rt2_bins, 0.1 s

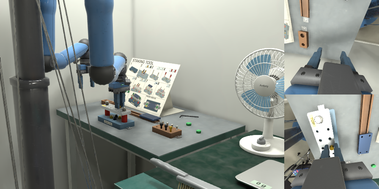R 319 6 92, 0 0 -100, 100 0 0, 17. L 324 321 142, 0 0 -100, -100 0 0, 63. Base. Camera -602 -1268 511, 62 75 -23, 77 -64 0

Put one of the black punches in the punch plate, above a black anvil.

0 128 128 132 128 128 128 181 128 128 128 128 128 128 84 128 128 128
